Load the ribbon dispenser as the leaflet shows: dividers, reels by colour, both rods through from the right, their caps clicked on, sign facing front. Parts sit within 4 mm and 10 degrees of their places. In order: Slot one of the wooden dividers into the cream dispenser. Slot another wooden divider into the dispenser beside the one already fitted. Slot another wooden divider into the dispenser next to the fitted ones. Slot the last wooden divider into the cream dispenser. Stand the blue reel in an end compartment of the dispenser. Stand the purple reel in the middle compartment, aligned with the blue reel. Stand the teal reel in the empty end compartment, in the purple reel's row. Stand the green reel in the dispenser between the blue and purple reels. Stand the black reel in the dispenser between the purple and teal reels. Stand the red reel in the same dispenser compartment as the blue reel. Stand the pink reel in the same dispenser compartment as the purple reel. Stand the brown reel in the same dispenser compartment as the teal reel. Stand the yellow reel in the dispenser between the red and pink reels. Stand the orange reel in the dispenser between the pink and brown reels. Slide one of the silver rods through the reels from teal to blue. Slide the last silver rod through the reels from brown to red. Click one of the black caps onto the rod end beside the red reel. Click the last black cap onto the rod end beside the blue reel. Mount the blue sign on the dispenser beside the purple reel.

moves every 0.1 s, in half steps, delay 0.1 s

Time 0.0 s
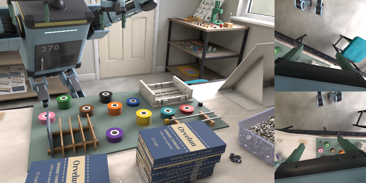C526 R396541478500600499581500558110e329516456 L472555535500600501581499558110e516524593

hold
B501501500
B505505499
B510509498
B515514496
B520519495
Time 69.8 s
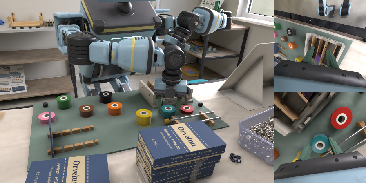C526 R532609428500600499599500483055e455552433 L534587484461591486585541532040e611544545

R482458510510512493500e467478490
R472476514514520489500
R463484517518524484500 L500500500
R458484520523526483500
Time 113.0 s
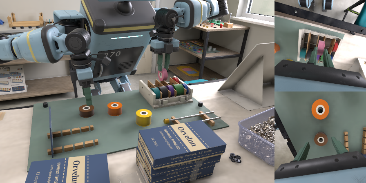C526 R457601430503600501534500406074e379558439 L531588479501600501594499535019e593526523

R493504496
hold
hold
R499510501 L499502501
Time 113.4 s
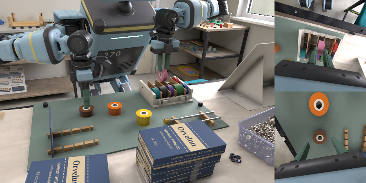C526 R456601429500600500534499406074e380558439 L531588479501600501594499535019e593526523

R499524501 L499506501
R500540500 L499516501
R501552501 L500528500
R501548501 L500542500
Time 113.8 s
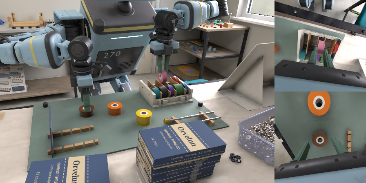C526 R456609429501600500534500406074e379561439 L531592479501600501594499535019e593528522

R500534500 L499548501
R501516499 L500540500
R500504500500500500493 L500526500500500500510e499506496
L501512501500500500506
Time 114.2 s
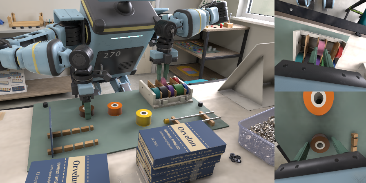C526 R456614429501600500534500406071e379563439 L531600479501600501594499535025e594532520

R500500500 L500504500
R500500500500500500493
hold
R500500500500500500493
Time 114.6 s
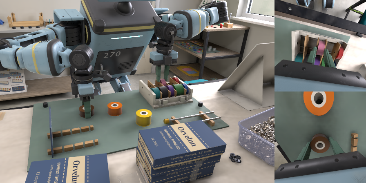C526 R456614429501600500534500406060e379563439 L531601479501600501594499535025e593532520

hold
R500500500500500500493
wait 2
R500486500 L500488500500500500515
R500470500 L499474499
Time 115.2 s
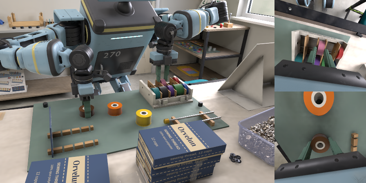C526 R456614430500600500534500406055e379563439 L531600479501600501594499535025e593531521

R504454501500500497500 L489466492497500506500
R511448506503500492500 L474468480496500513500
R523456511507500484500e496480501 L456468465493500521500
R533470518510500476500e492488506 L438468452490500530500
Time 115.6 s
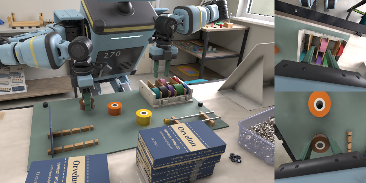C526 R457604430505600501534499406055e379559439 L527594476495600498594505535040e593530520

R542474523511500469500 L426466444487500535500
R548474525513500465500 L422466442486500537500e486518477
R550474527513500462500 L423464441486500537500
R550474527514500460500 L423464441486500537500
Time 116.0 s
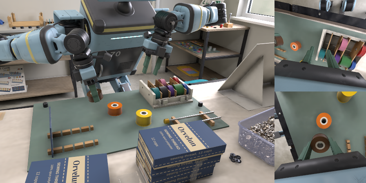C526 R465599435524597509534500406055e377559440 L514587465473596490590529534040e590533516

R550474527514500460500 L426466444486500537500
R550474527514500463500 L432470449489500534500
R551474528514500463500 L449476461492500525500e482522482
R552474527513500462500e493506507 L469484475493500516500e489508489
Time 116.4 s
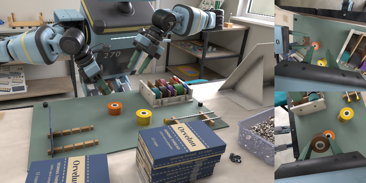C526 R476593441550585518534500406055e374561443 L498580453449584482579554530040e586540510

R548476525513500465500 L486492489496500507500
R540478523511500469500
R530486515507500476500
R518490510504500484500
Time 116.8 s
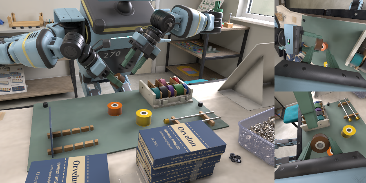C526 R486588447569567526535500406055e373563444 L494578450443580480575560528040e585541509

R509494506
R503500503501500499500
hold
R500500500
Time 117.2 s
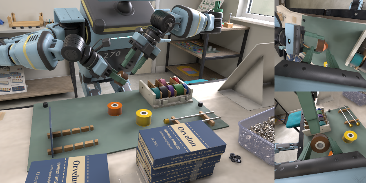C526 R489587448574562527534500406055e373564444 L494578450443580479575560528040e585541509

L497502500
L493508499
L487516496
L486520494499500501500
